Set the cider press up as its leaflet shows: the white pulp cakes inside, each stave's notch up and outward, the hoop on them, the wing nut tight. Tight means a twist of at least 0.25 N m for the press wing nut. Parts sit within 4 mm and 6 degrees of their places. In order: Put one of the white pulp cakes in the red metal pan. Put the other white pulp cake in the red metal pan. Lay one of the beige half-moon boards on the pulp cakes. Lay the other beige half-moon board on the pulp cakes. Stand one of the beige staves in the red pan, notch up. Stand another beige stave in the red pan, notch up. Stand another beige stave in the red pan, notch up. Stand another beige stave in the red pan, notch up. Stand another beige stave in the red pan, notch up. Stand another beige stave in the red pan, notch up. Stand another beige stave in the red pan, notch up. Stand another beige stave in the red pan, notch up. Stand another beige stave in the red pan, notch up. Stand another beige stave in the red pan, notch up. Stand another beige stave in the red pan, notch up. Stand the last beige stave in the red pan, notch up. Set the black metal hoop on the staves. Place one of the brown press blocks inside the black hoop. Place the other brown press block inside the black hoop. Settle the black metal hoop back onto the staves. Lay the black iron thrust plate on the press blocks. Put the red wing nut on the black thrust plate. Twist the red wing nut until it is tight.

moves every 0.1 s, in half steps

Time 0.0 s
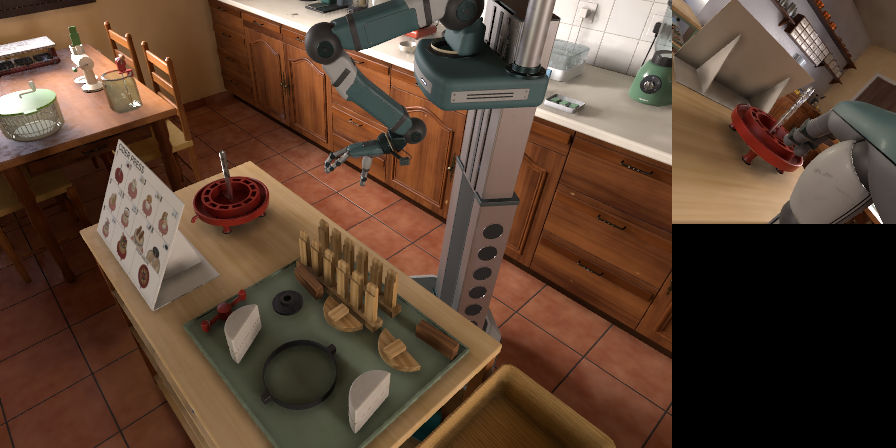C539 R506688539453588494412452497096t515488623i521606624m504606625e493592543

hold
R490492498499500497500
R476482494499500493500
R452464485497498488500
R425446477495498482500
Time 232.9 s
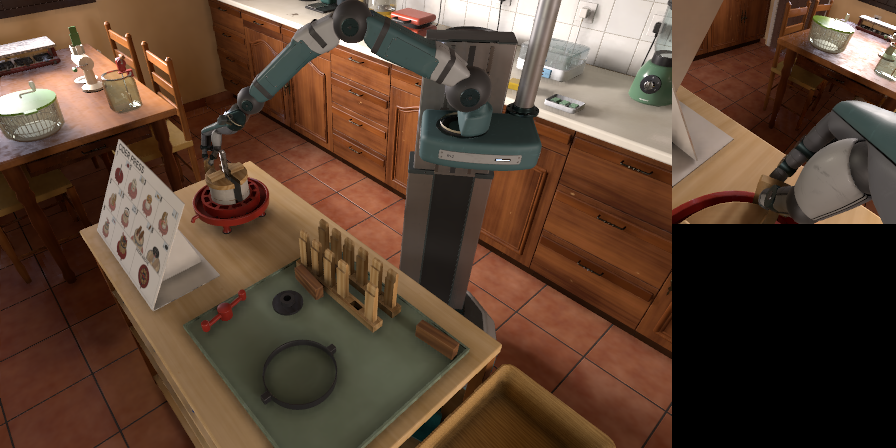C539 R402678552474590465422501562000t516537625i516557626m506545566e511580544

Rt500499500i500501500
Rt500497500i499503500
Rt500495500i499505500
Rt500495500i499505500m500500502
Ri500503500m500501503
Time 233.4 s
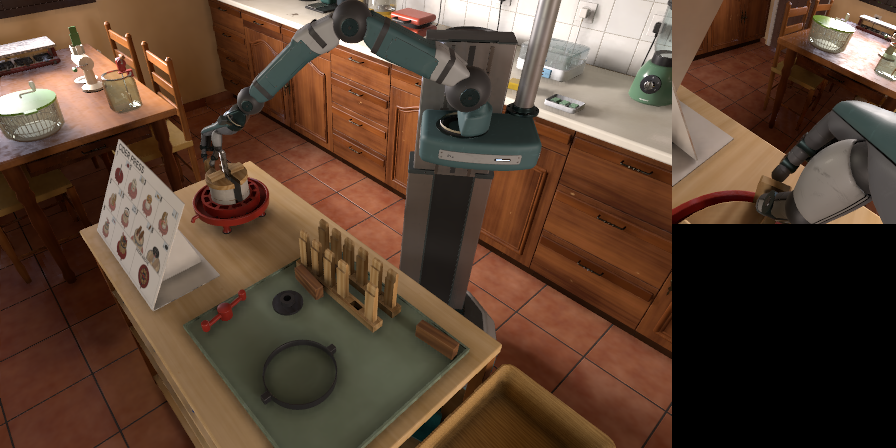C539 R402679552474590465422501562007t515531625i515562626m506545567e511580544

Rt500499500m500499506
R500496500m500498504
R500482500m500499504
R500468500
R502460501m500500502
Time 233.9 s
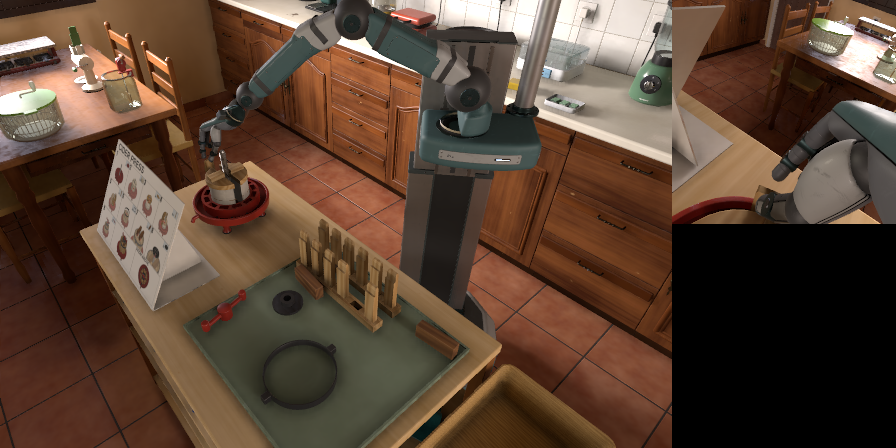C539 R402674552474590465422501563007t515531625i516563626m506544573e512578544

R502462501
R500478500
hold
hold
hold
R502482496t500496500i500504500
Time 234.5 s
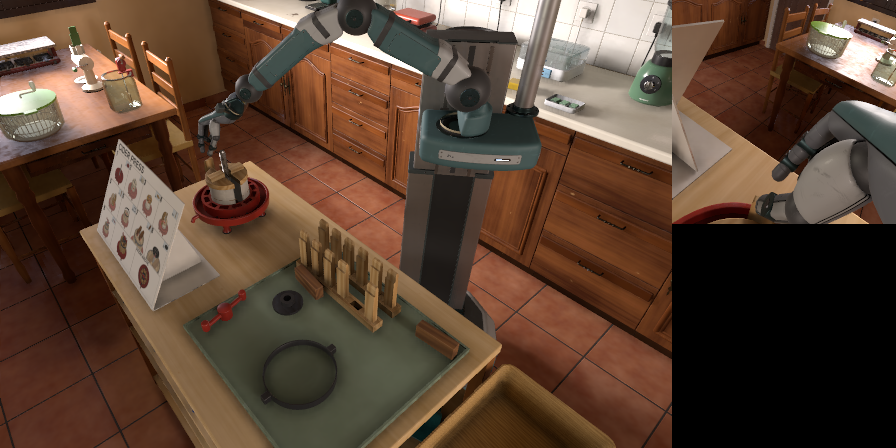C539 R402670552474590465422501563007t515531625i516563626m506543574e513575544

R503466490500498500500
R510458469503492499500
R517458441504486497500i499501500
R531470408506480497500
R542484382509472496500
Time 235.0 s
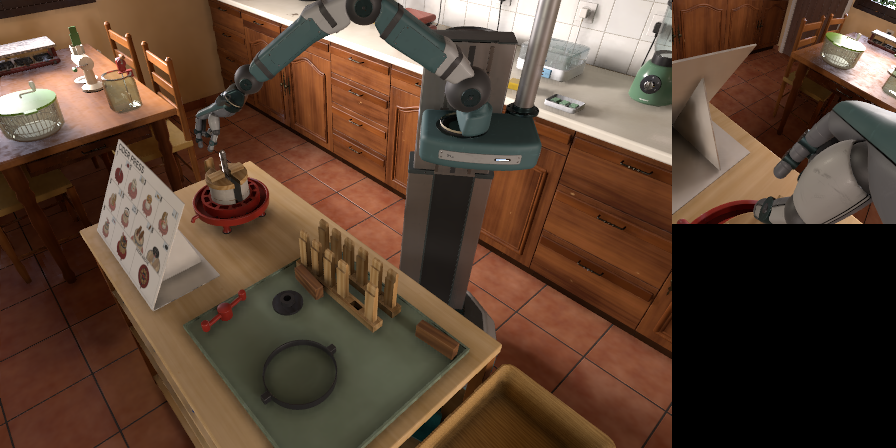C539 R406660539478591466416501555013t515527625i515567626m506543574e518567539

R551494369509468496500
R558498368509468496500
R563500371511466497500
R569500373511466497500
R573498378510466498500
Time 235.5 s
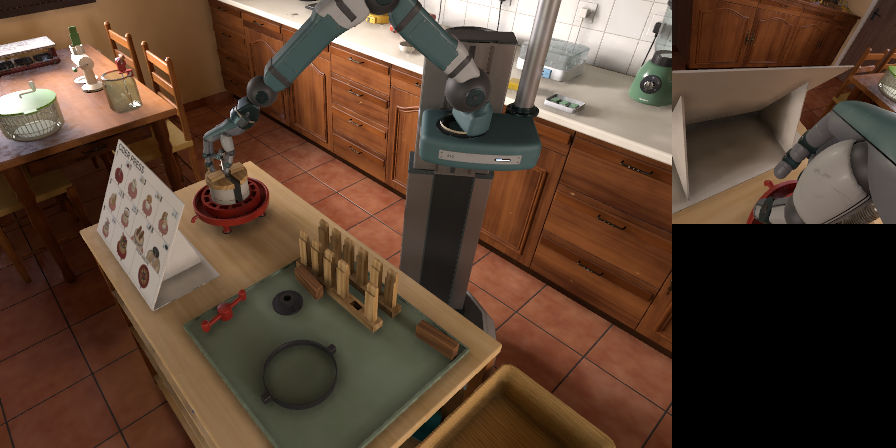C539 R423660506491595470404499526013t515527625i515566626m506543574e526558526

R578498383510466498500
R584500388510466498500
R586500392510464498500
R590500398511464501500
R595502405511464501500
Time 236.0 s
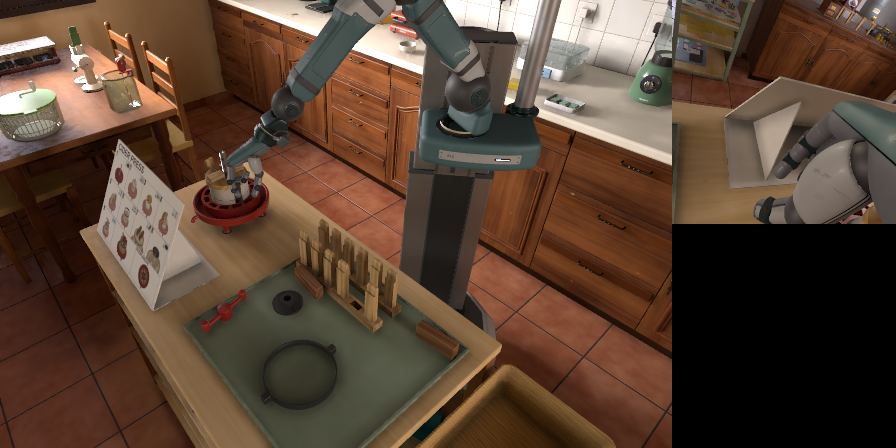C539 R446660478499598479400498493013t515527625i515566626m506543574e537551517

R598510412511464501500
R603522416510464503500
R604534422509464505500
R606544427509464505500
R609550435509464505500
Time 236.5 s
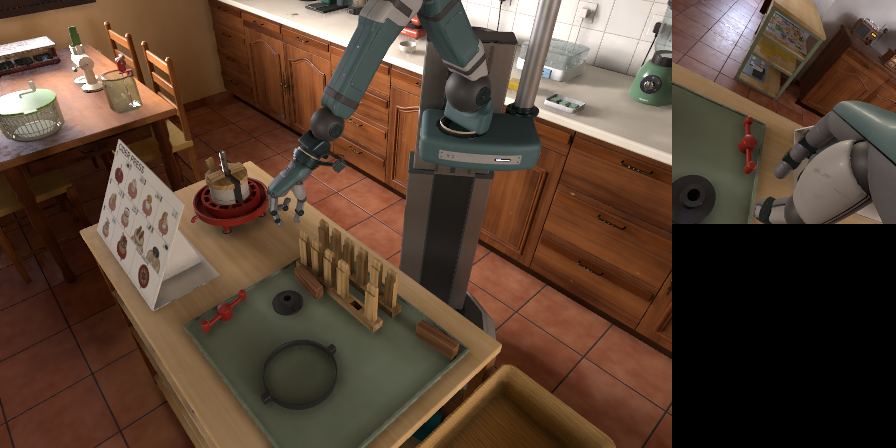C539 R473666458501599488408496460013t515527625i515566626m506543574e545548509

R611552443509464505500
R607548450507466504500
R599544457506468505500
R575536469504474505500
R550524481504484502500
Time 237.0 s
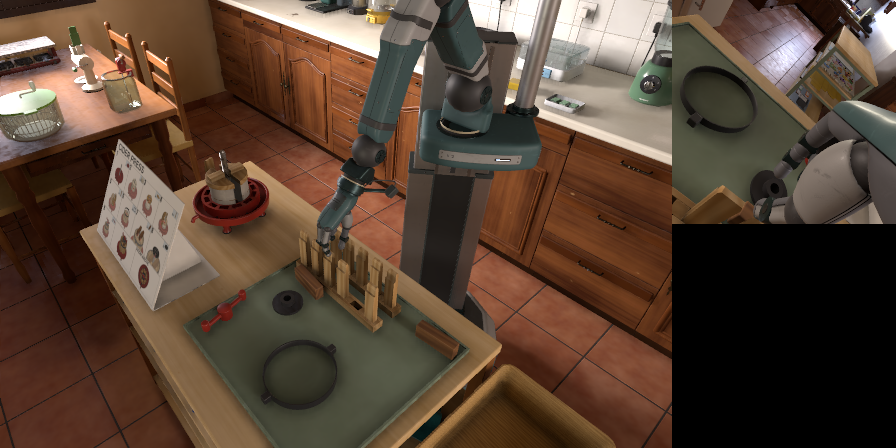C539 R498679448498600495425495434013t515527625i515566626m506543574e549550500

R526510489
R512504495500498500500
hold
R501500498
hold
hold
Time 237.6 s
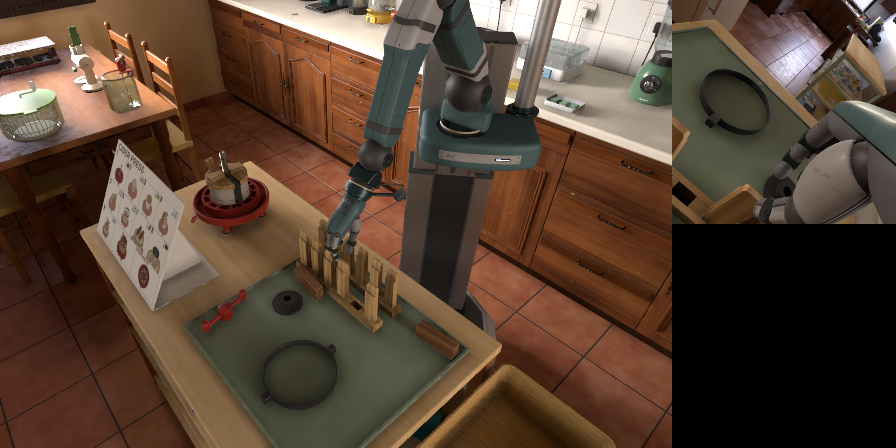C539 R502680446498600496427496432013t515527625i515566626m506543574e550550499

R500514500
R498530499
R498538499
R500536500
R500522500
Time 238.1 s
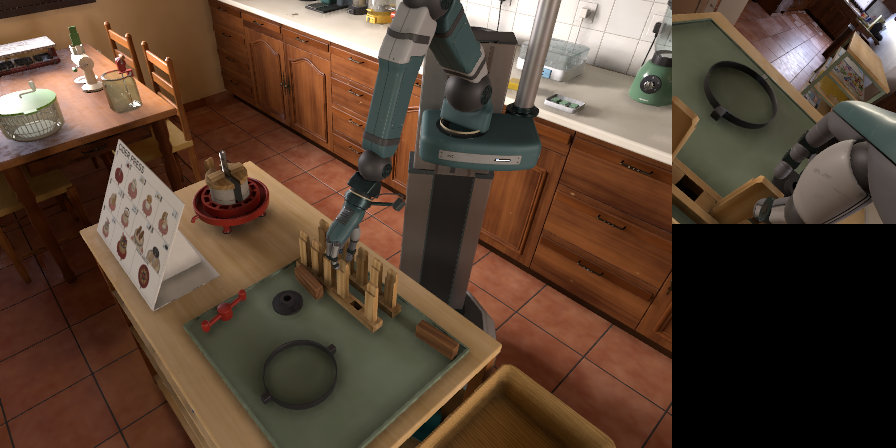C539 R501687446498600496427496432013t515527625i515566626m506543574e545555495

hold
hold
R500500500t500507500i501494500
hold
Rt500507500i501493500
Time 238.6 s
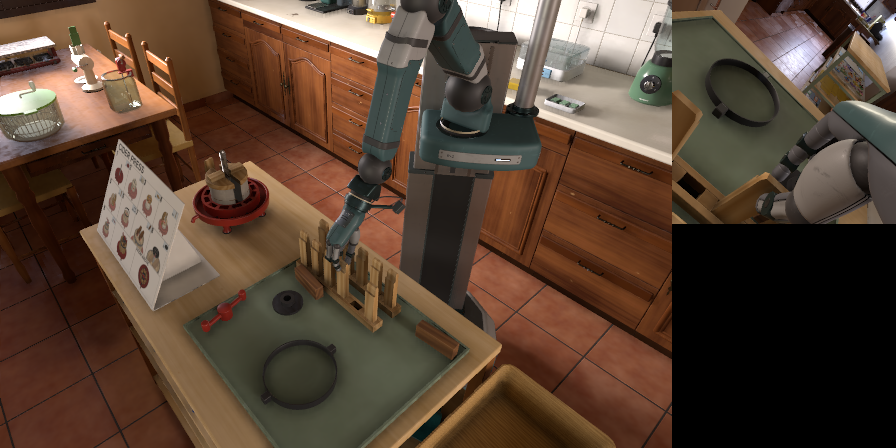C539 R501688446498600496427496432005t515533625i516561626m506543574e545555494

Rt500506500i500494500
Rt500506500i500494500
Rt500506499i501493499
Rt500504499i501496499
Rt500506497i501493497m500500498
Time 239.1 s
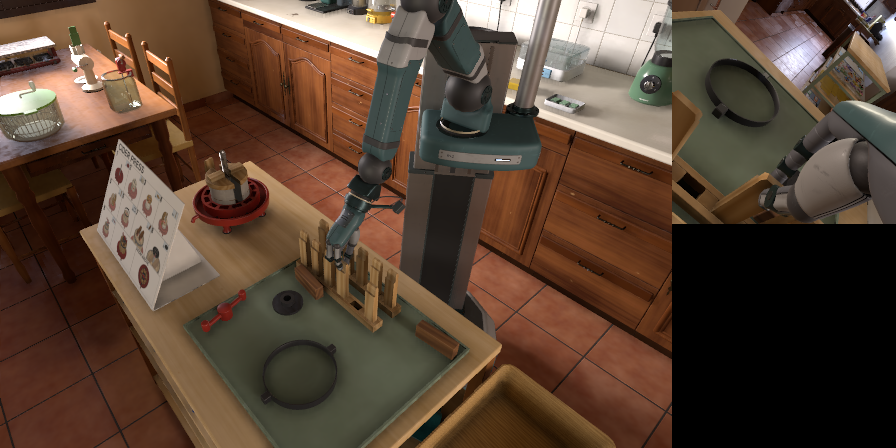C539 R501688446498600496427496432000t515537625i516557626m506543574e545555494

Rm500500497
Ri501494498m500500497
Rt501506498m500500497
hold
Rm500500497
R500498500t501508498i501493498m500500497
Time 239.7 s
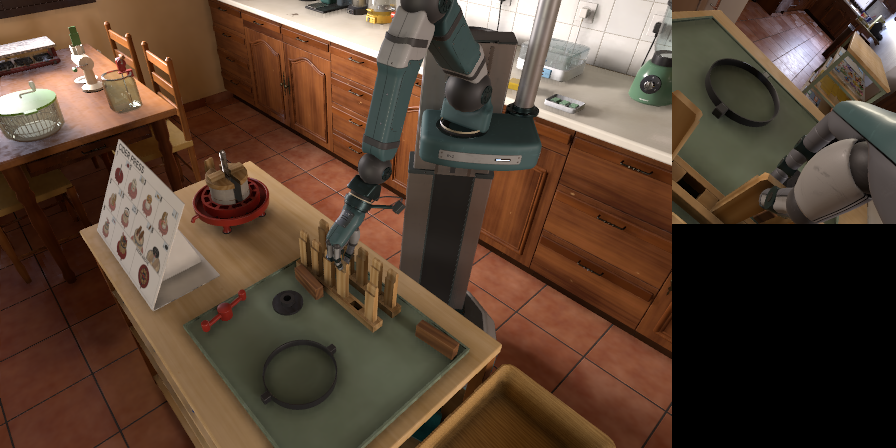C539 R501688446498600496427496432000t515537624i516556626m507543569e545555494

R500488500t501510497i501491497m500500497
R500476500m500500497
R492456498m500500497
R480440496500502500500
R456424493500506500500m500501498
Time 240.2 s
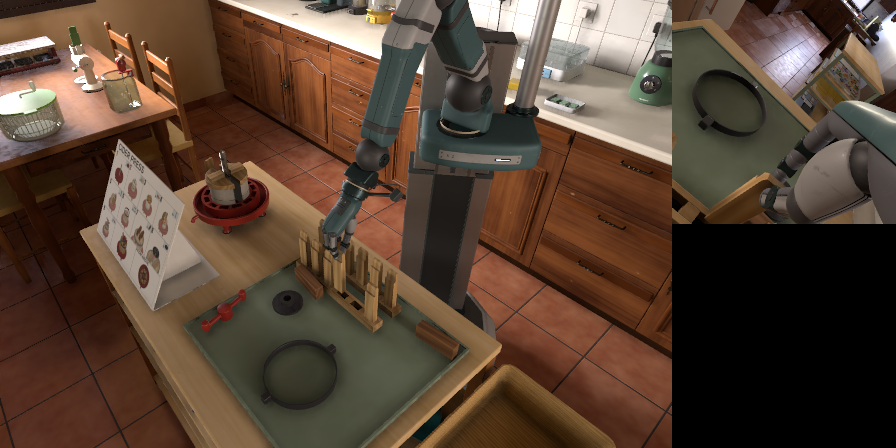C539 R498677445498600496426495433000t515537624i516556626m507544565e549550499

R434416492500510500500
R414414491500512500500
R402414494500512500500
R395428506500514500500
R392446520500516500500
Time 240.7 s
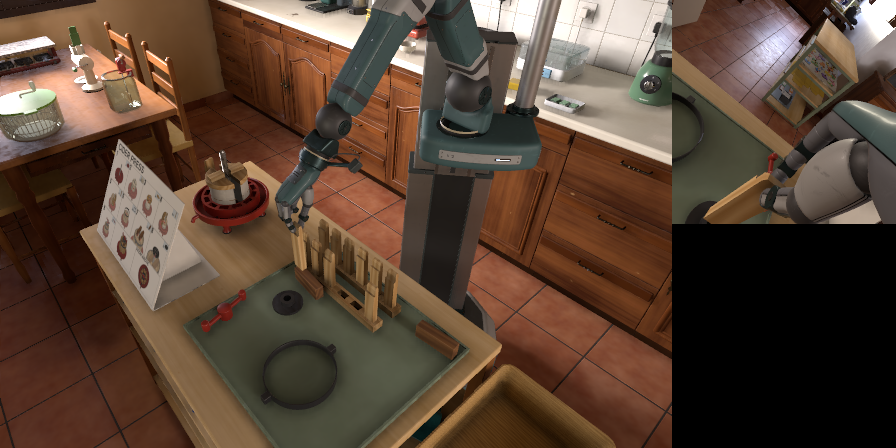C539 R473656445498600496418496442000t515537624i516556626m507545564e550547506

R389468539502518501500
R388486554502518501500
R390496564499520502500
R391500574499522502500
R392500581499520502500
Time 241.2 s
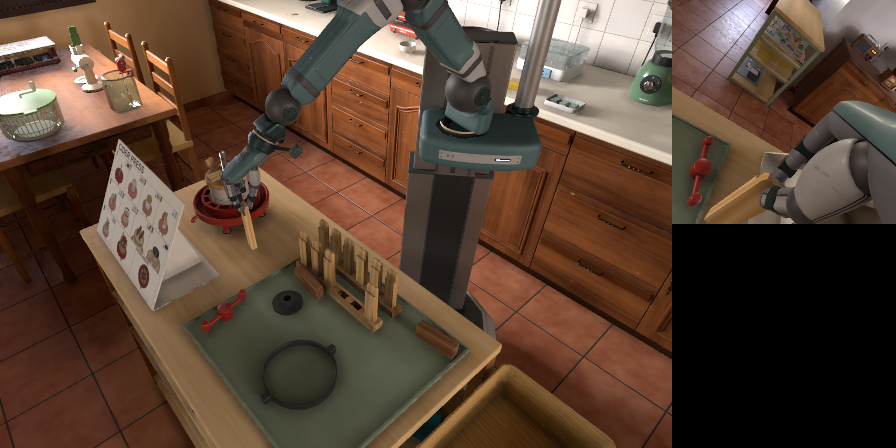C539 R444653460497600497409496459000t515537624i516556626m507545564e538553509

R394502586502520501500
R396502595502520501500
R400500601499522502500
R406500606499522502500
R407502612501520503500
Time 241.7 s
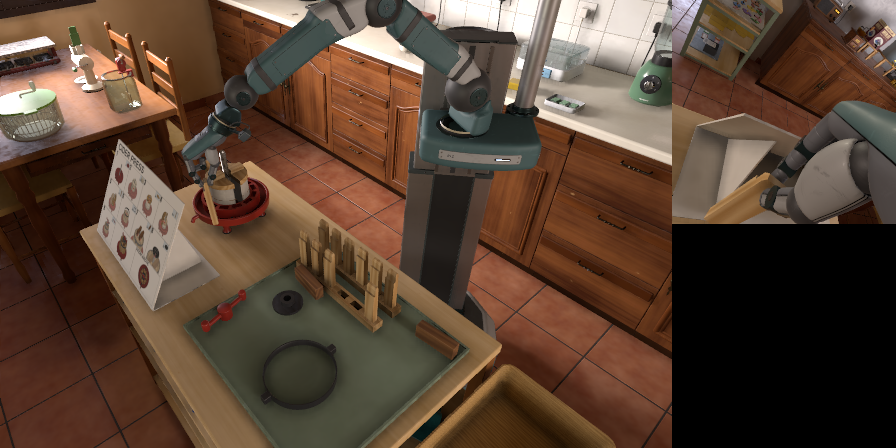C539 R416653486497600498403496477000t515537624i516556626m507545564e524562516

R411502618501520503500
R417502624501520503500
R428502629502520501500
R443506630500520500500
R465514631499520502500
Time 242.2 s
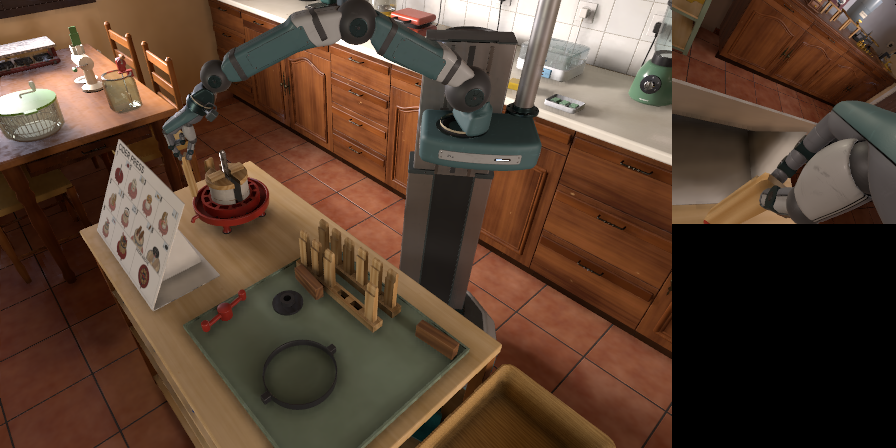C539 R397654519497600499400497496000t515537624i516556626m507545564e512575528

R485518628501520503500
R499522610501516503500
R506524587502512501500t503510497m500500499
R506522553500508500500
R504516527500504500500
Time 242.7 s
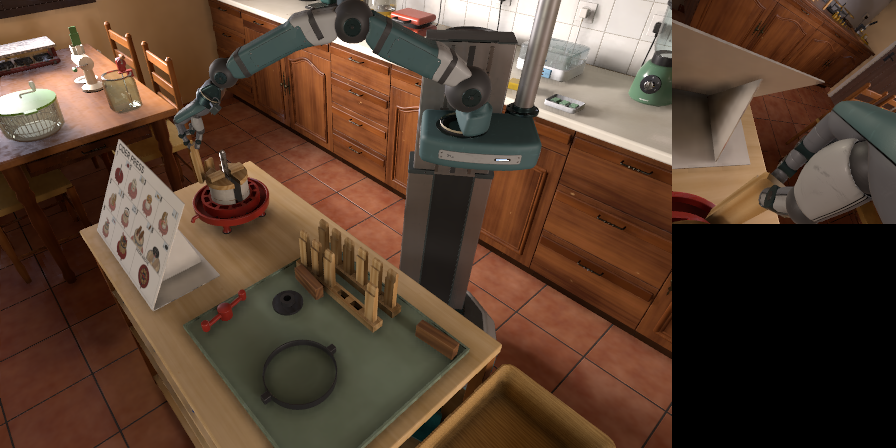C539 R397660542496600499400496508000t516537624i516556626m507545563e511578538

R503508511
hold
hold
hold
R502508501501498503500
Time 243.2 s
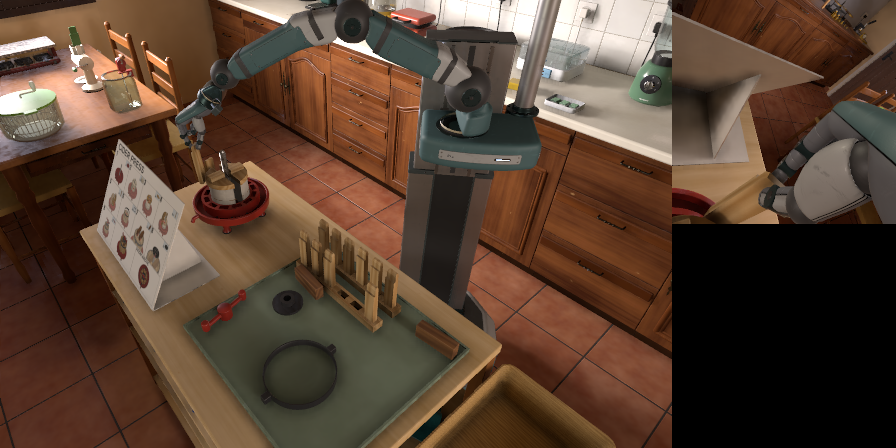C539 R397661543495600500400495508000t516537624i516556626m507545563e511578538

R504520500503496504500
R507530499503496504500t501509497i502490496
R508536497
R507532499
R504520500
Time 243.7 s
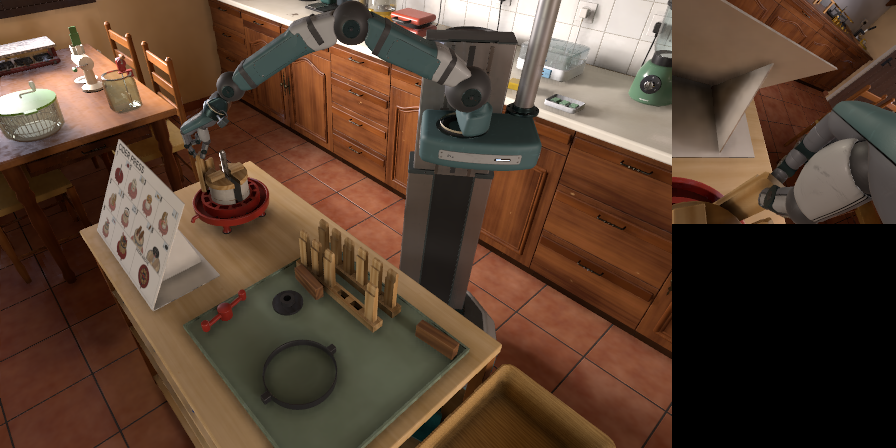C539 R399669543493600501400493506000t516537624i517556625m507545563e510579538

R503510499
hold
hold
hold
R501502503499502497500
R500504504498502495500
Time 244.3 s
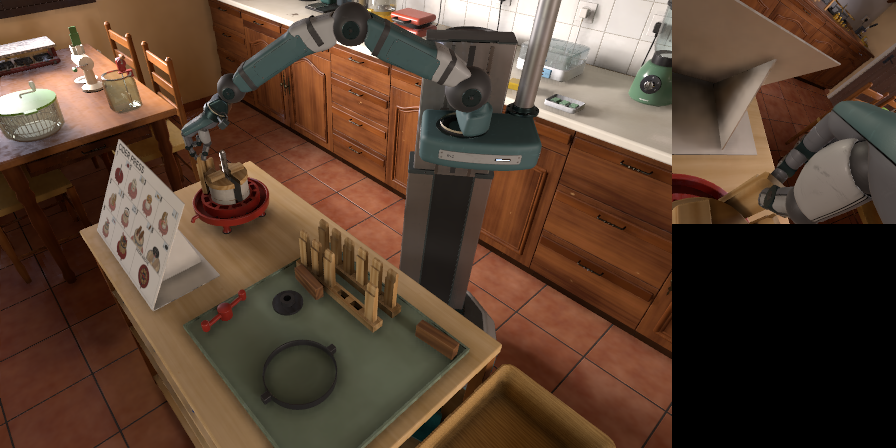C539 R399670543495600501400495507000t516537624i517556625m507545563e510580539

R500508504497502496500
R499510502
R500506500500500500500
hold
hold
R500502500t500509498i501492498
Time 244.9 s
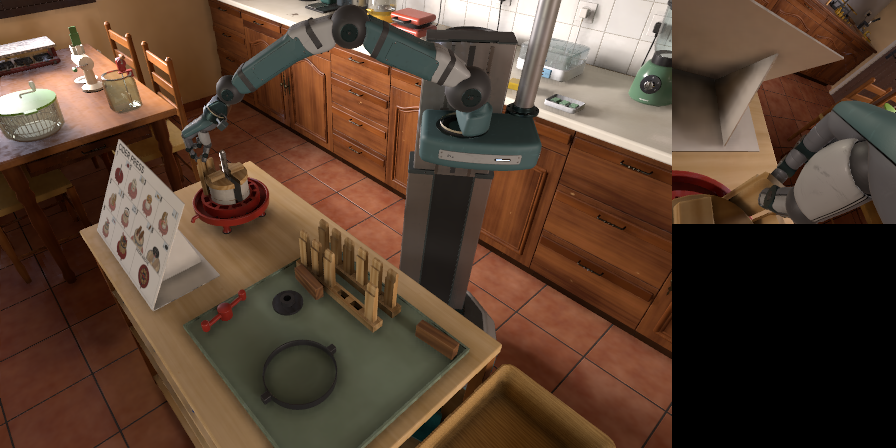C539 R399671543496600500400496508000t516537624i517556625m507545563e509581539

R500508500t500508498i501493498
R500512500t500507498
R500510500i501493498m500500501
R500510500t501506498
R502510501m500500502
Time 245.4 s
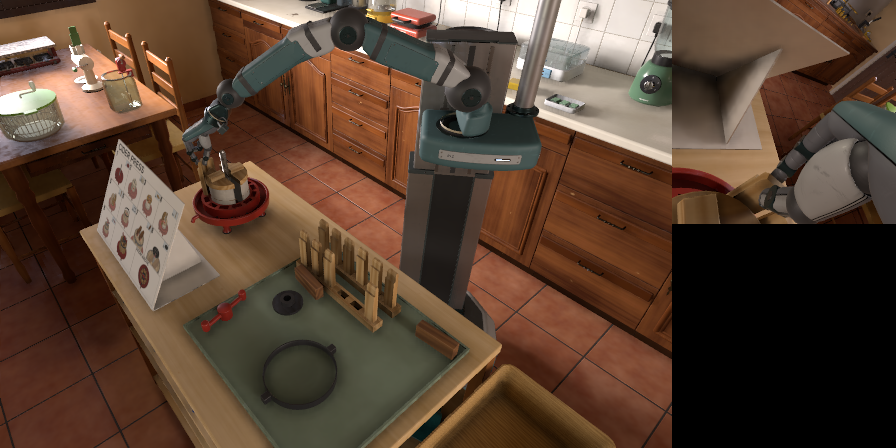C539 R399674543496600500400496508000t516537625i516556626m507545564e508583539

R502512501i501494498
R500512500
R500510500m500500501
R501510498i500494498
R501510498
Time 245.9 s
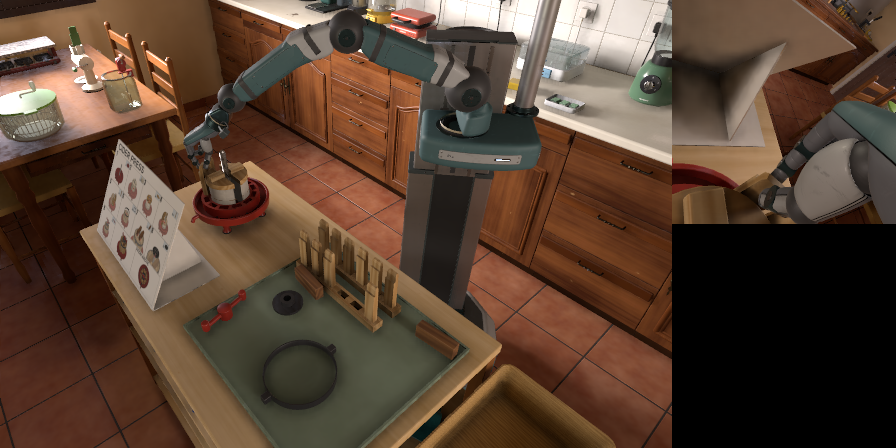C539 R399677543496600500400496508000t516537624i516556626m507545565e508584539

R500506500
R500502500
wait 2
Rt501505498i501495498m500500501
Rt500502499i500498499
Rt500499500i500501500m500500499
Rt500498500i500503500m500500499
Rt500496500i499504500
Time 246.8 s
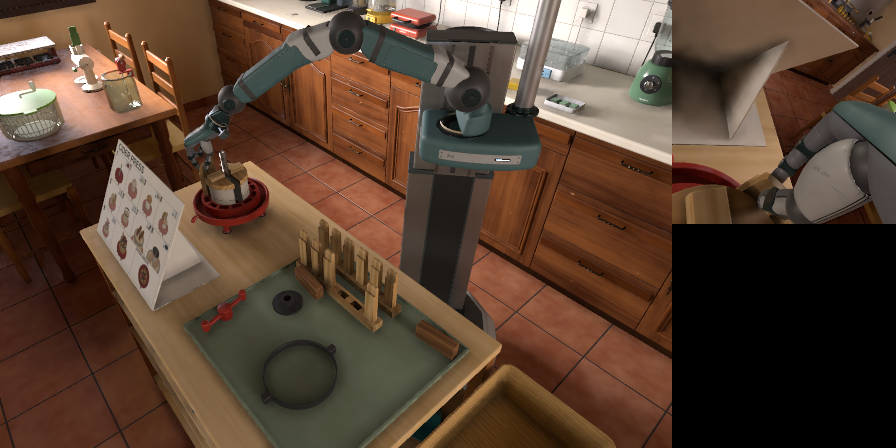C539 R399678543496600500400496508001t516535624i516558626m507545565e508585539

Rt500495500i499506500m500500502
Rt500497500i500504500
Ri500502500m500498505
hold
R500488500m500500502
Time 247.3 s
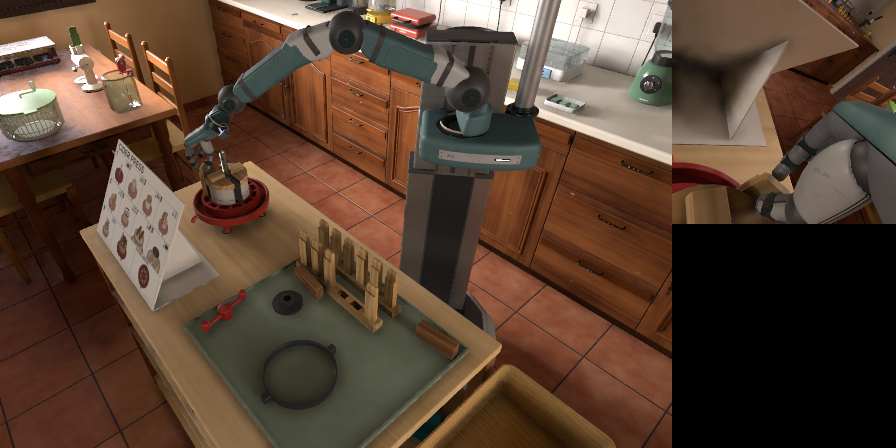C539 R399678543496600500400496508007t515531624i516563625m507543570e508585539

R500472500m500500502
R500460500
R502460501m499500502
R500472500m499500502
R500488500m500500502
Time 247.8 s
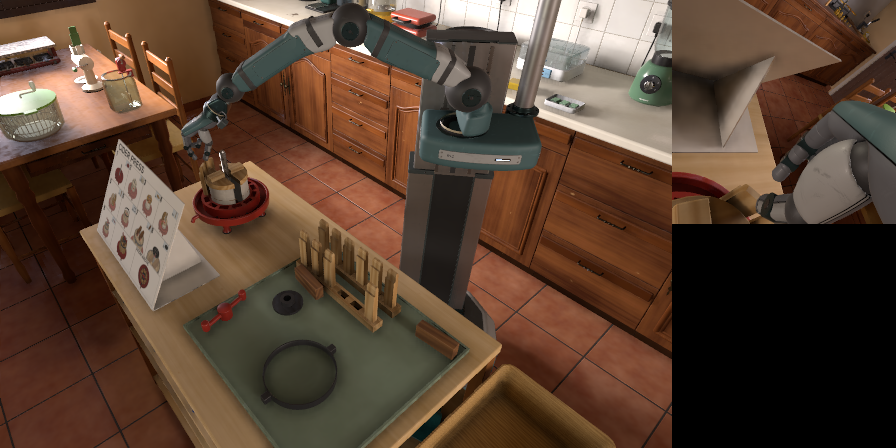C539 R399670543496600500400496508007t516531624i516563625m506543572e510580539

Rm500500502
R500500500
Rt500497500i500502500m500501501
R507502488493506496500t500496500i500504500
R517504468485514490500
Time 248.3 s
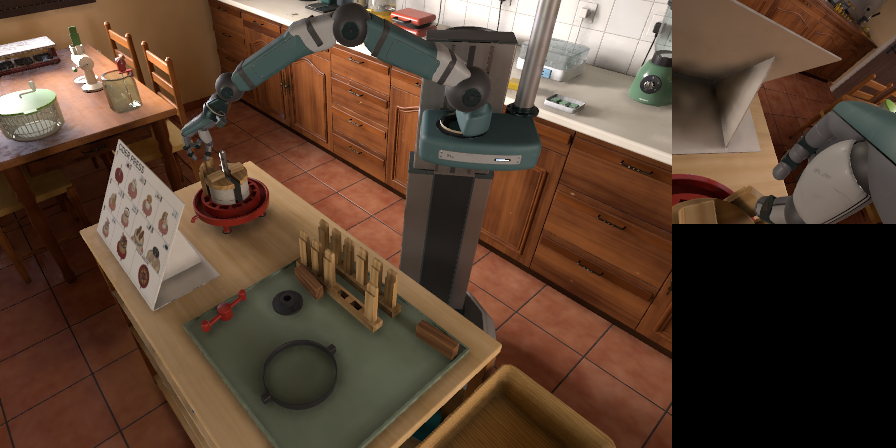C539 R400670541498600497401498511011t515528624i516565625m506544574e510580538

R532506440474526480500
R548508412464542470500
R563510398461554462500
R574512390466560457500
R581514389471564456500
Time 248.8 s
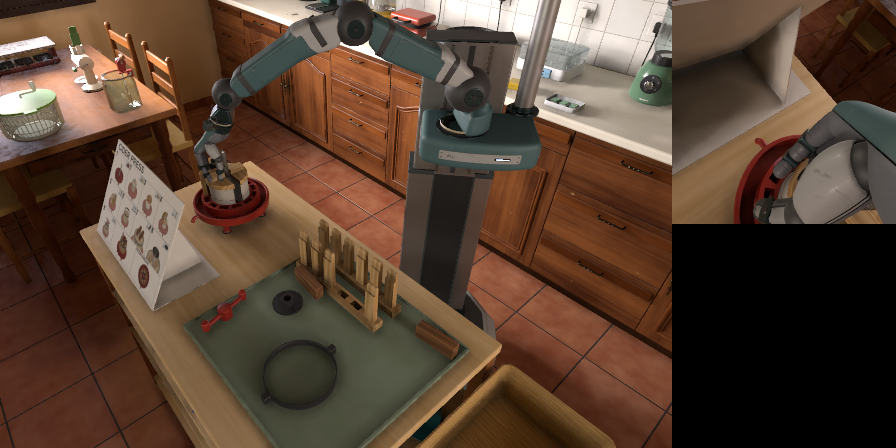C539 R414672518517592465416532544013t515527624i516567626m506544574e511577530

R585514393479568455500
R590514398488570453500
R593512404497568453500
R599512410505568455500
R603512416515566458500
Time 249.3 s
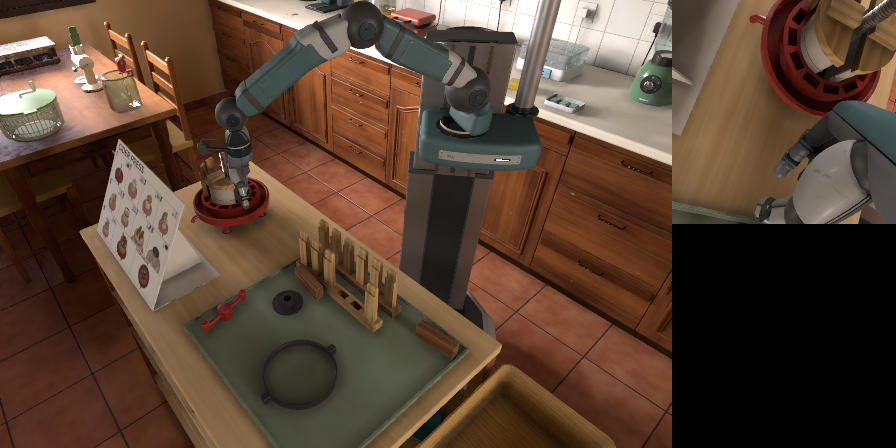C539 R442675488520580443485560579013t515527624i516567626m506544574e515574517

R604510422523564460500
R605510429533564463500
R607510434540560467500
R607510439549556471500
R603510446552550478500
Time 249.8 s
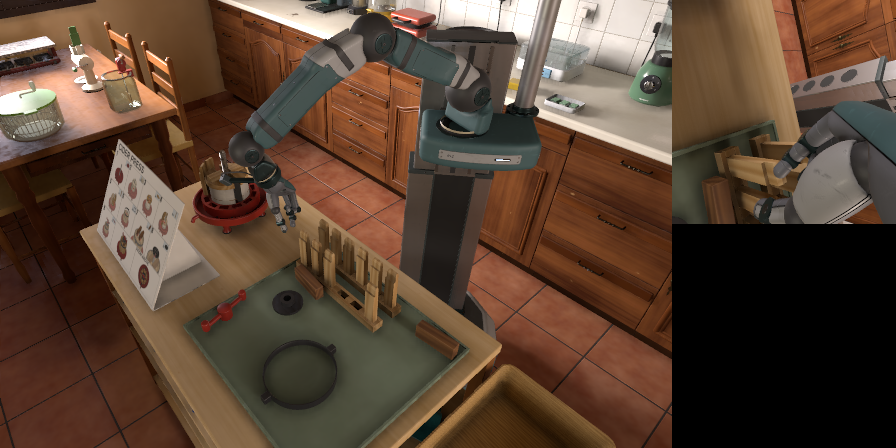C539 R471678469516592464547525584013t515527624i516567626m506544574e520576500

R596510455556544484500
R578508468548532491500
R551506480534520495500
R527504492520510497500
R509502500
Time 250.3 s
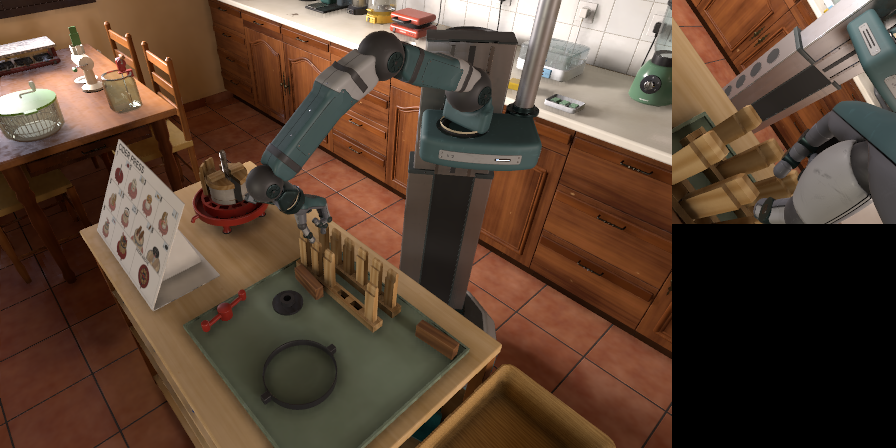C539 R487680464516598491566496575013t515527624i516567626m506544574e523582489

hold
R498500504500500500500
hold
R498500499
R498510499
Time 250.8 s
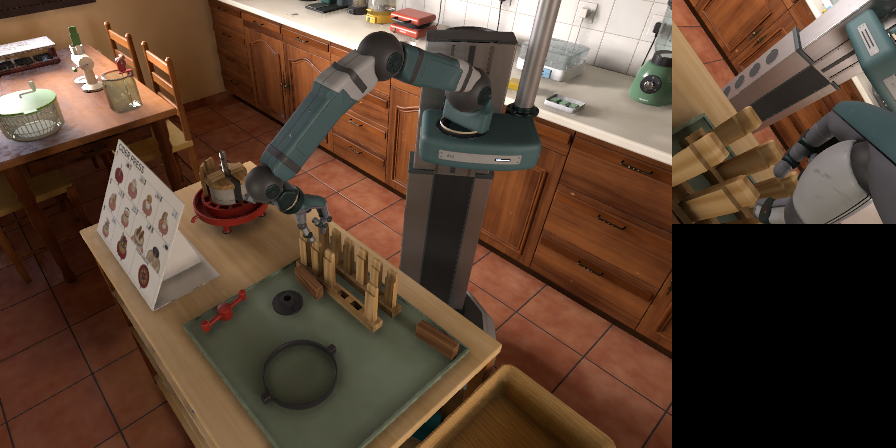C539 R486680464516598491567496574013t515527624i516567626m506544574e523582489

R497526501
R497536501
R499538502500500500500
R500526500
hold
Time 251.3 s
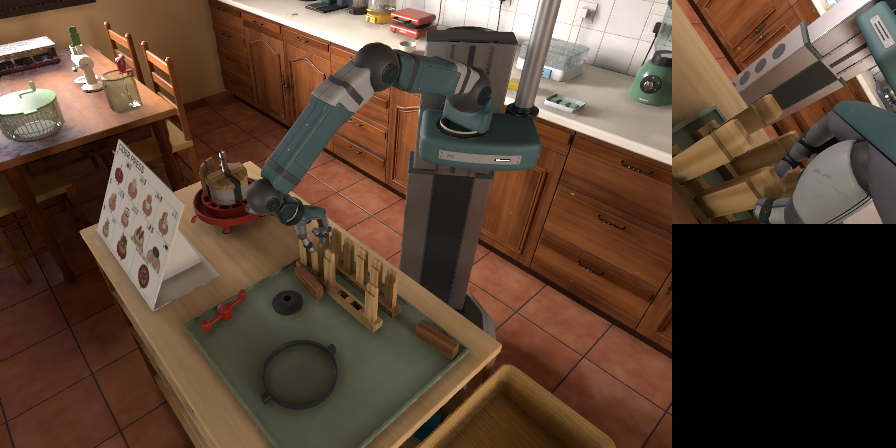C539 R486688464516598491567495574013t515527624i516567626m506544574e521587487

hold
Rt500503500i500498500
Rt500506500i500495500
hold
Rt500505500i500495500
R502500501t500504500i500494500
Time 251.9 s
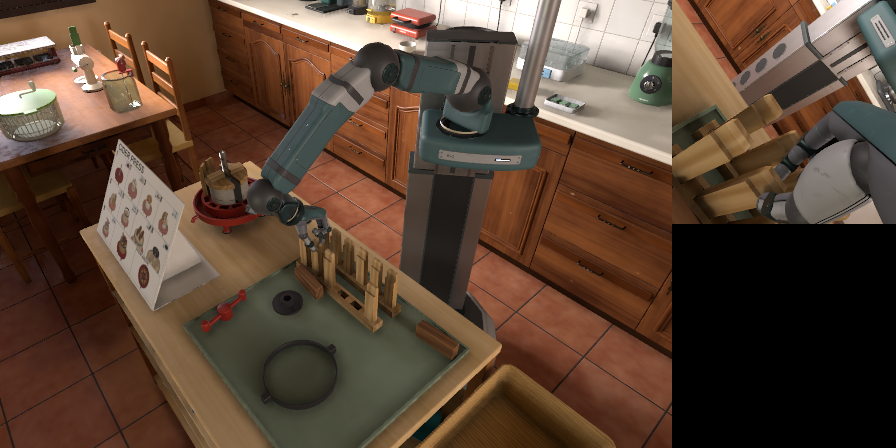C539 R486688464516598491567496574005t516533624i516562626m506544574e521587487

Rt499504500
R500500500t500504500i501494500
Rt500505500i501494500
Rt500503499i500496499m500500499
Rt501505498i501494497m500500497
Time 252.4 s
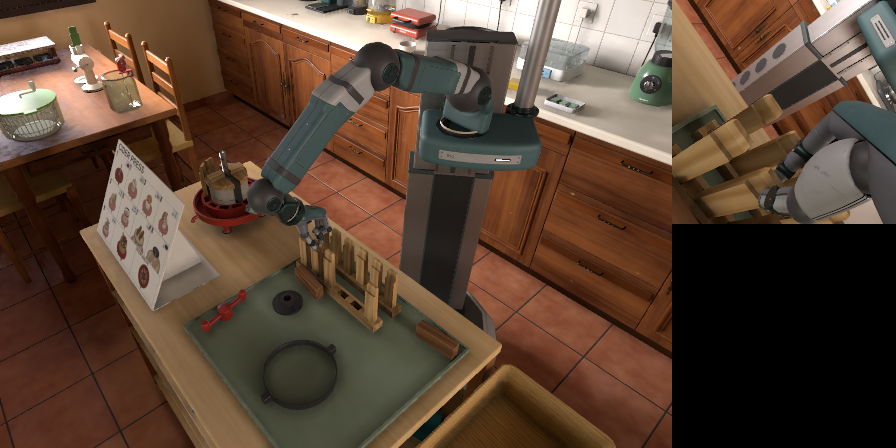C539 R486688464516598491567496574000t515536625i516557627m506544574e521587487

hold
Rt500508498i501492498m500500497
Rt500508498m500500497
hold
Rm500500497
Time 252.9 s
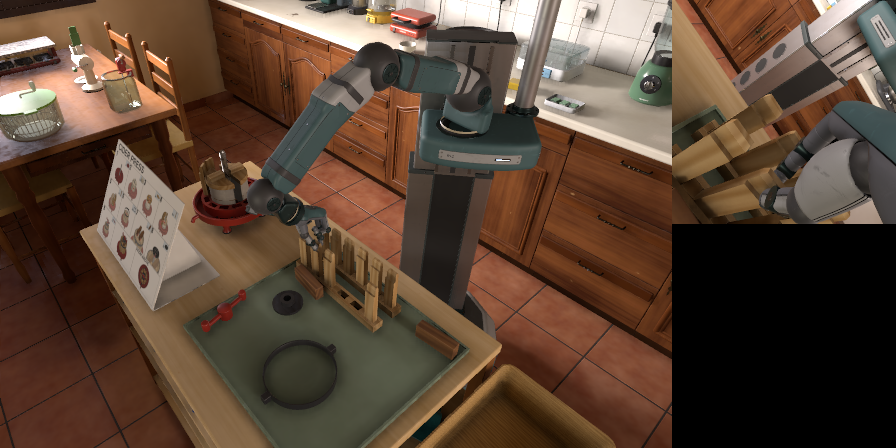C539 R486688464516598491567496574000t515537625i516556626m506544569e521587487

hold
R500492500
R500482500
R500460500
R500440500
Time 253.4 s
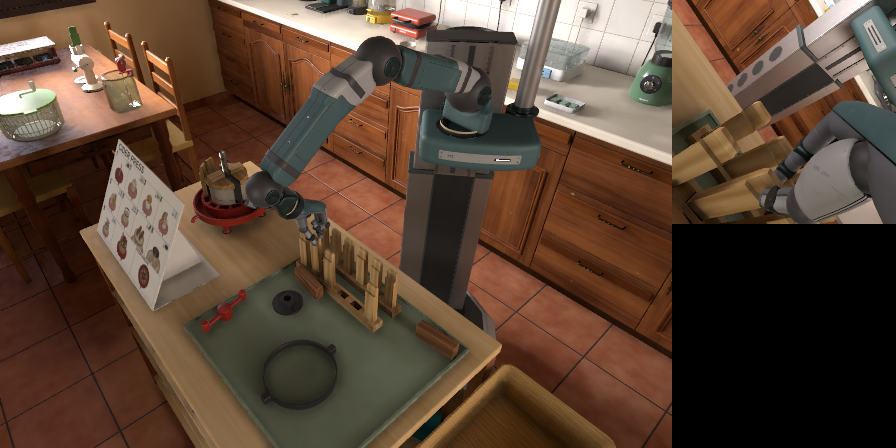C539 R486682464516598491567496574000t515537625i516556626m506544568e522584488

R500416500
R500400500
R493398510493496501500
R480410526482490500500
R458436550465480502500
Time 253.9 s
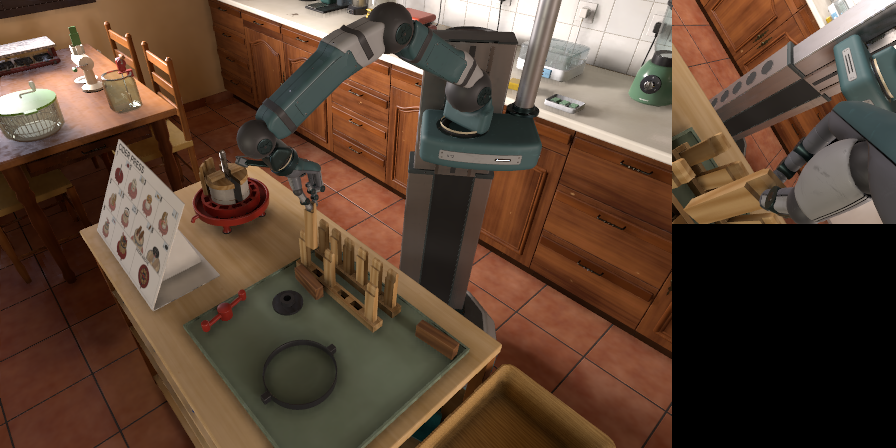C539 R483657467516597482562504578000t515537625i516556626m506544568e527570495

R438466576449468507500
R427486595443456513500
R425496605443448522500t502507498m500500499
R428502611450442530500
R432502616460436538500
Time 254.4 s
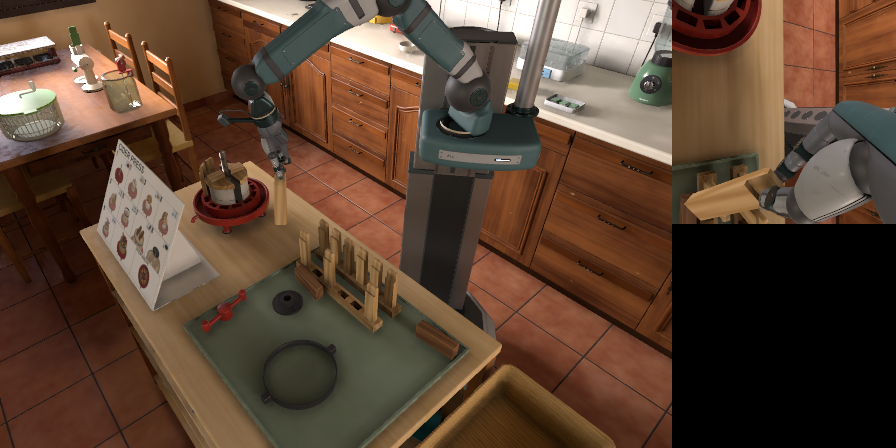C539 R463654495519581445517552583000t515537625i516556626m506544567e529557517

R439502617471434541500
R446500621481430544500
R453500624494428546500
R459500630504428548500
R468498634516428547500
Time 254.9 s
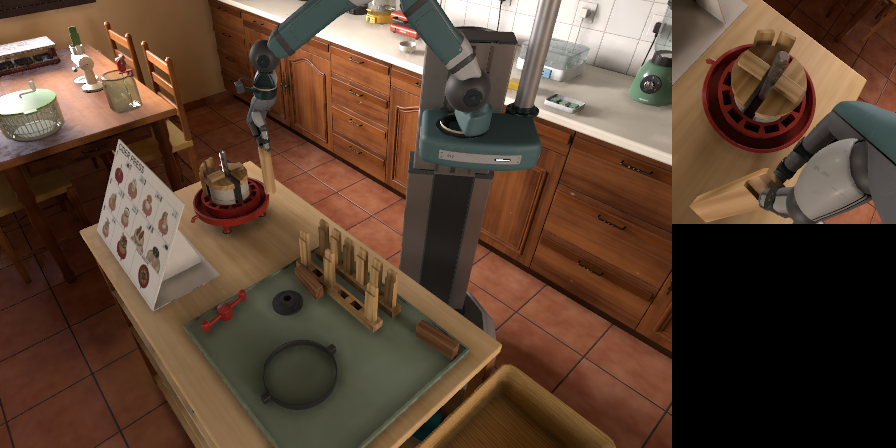C539 R449654529522585453442550564000t515537625i516556626m506544567e534551534

R475498638526428545500
R484502638537430542500
R493506634547432536500
R502514625549438531500
R507522612550450524500
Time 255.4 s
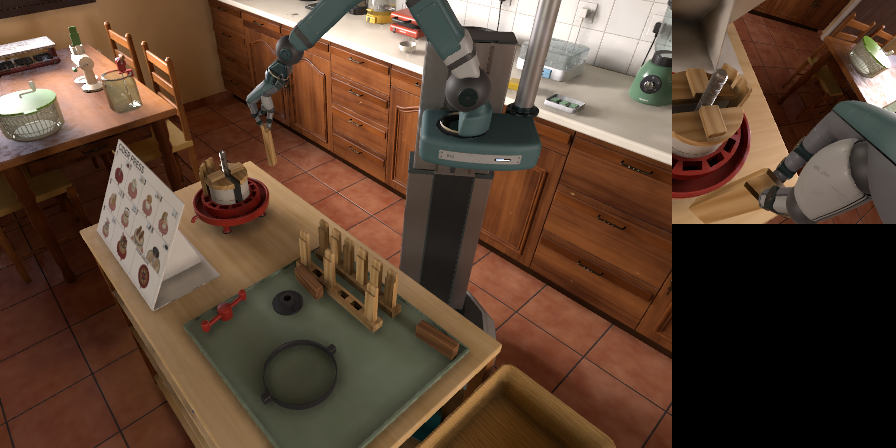C539 R446656566507600499403507524000t515537625i516556626m506544567e539548544

R508520588542464520500
R509516561529480513500
R507510533517490507500
hold
hold
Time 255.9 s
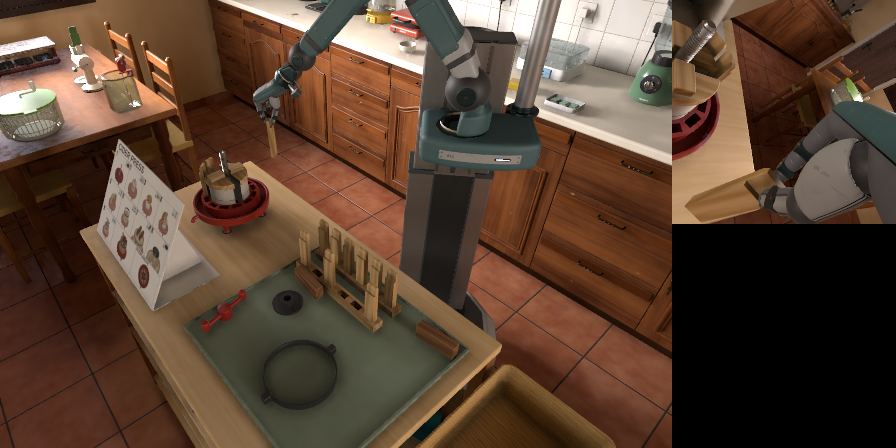C539 R447659578498598518401496510000t515537625i516556626m506544567e540549548

hold
B499500501
B495500506
B487500515
B479499526
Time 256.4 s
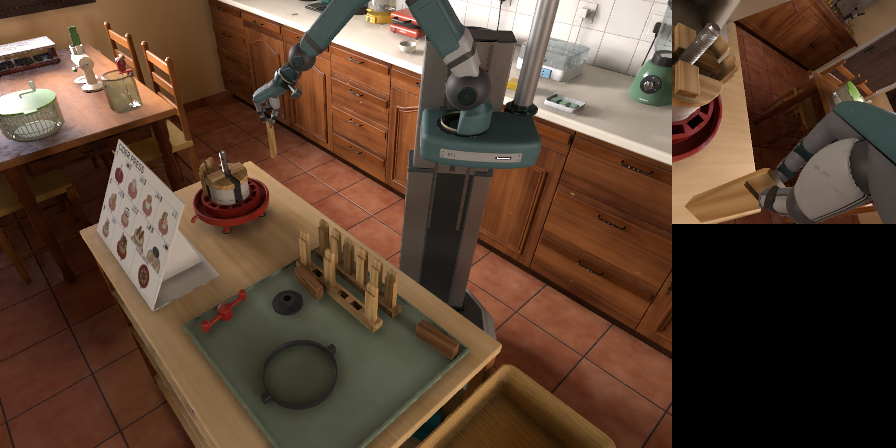C539 R447659577497598518400496507000t515537625i516556626m506544567e540549550

B471499535
R500500500 B463499542
R498500499500500500500 B457498550
B451497560
B445497565
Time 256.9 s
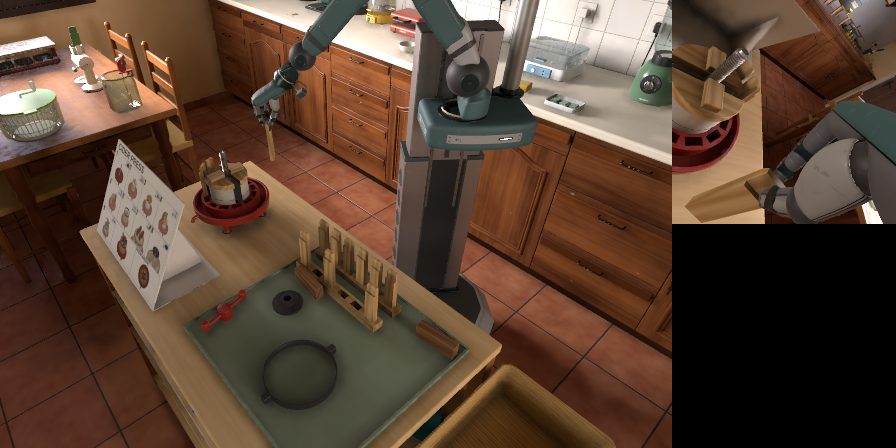C539 R446659572494598517401496487000t515537625i516556626m506544567e543549562

R500500500 B441496569
B437496574
B435495576
B433495578
B433495579
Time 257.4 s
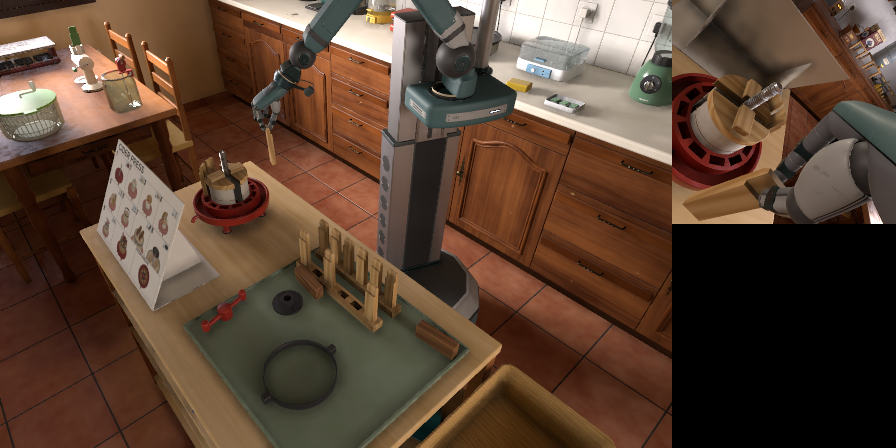C539 R447659566489598515409496459000t515537625i516556626m506544567e542549583

R499500498500500500500 B433495578
B435495577
B437495573
B441496569
B445496563
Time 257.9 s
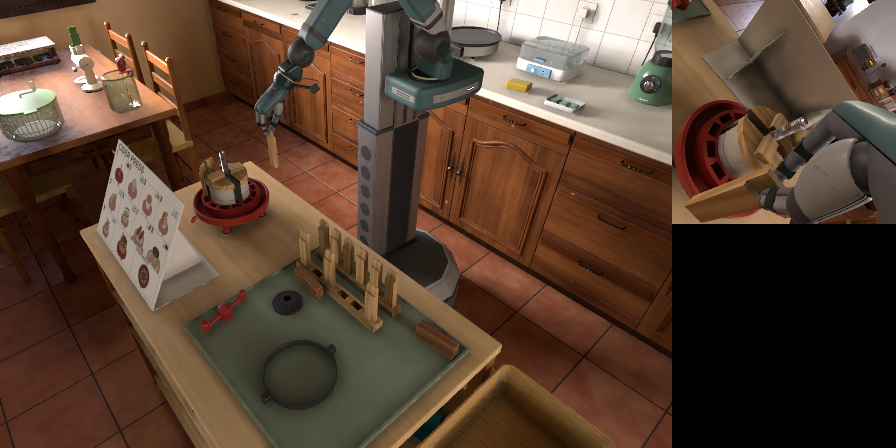C539 R449659560485598511424496435000t515537625i516556626m506544567e535549604

B451497558
B456497551
R500500500 B463498542
B470498533
B478499525
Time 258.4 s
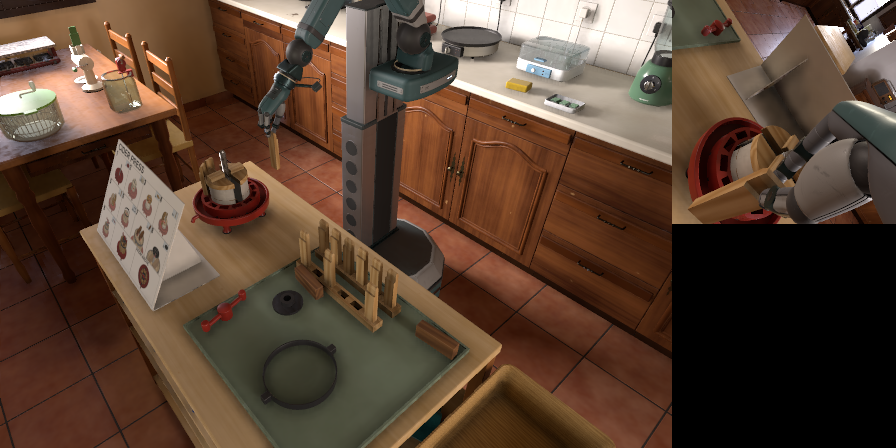C539 R451659556484598508436496423000t515537625i516556626m506544567e528549616

R502500498 B487499516
R500500500 B494499506
B492499495
B480499480
R496500504 B465500461
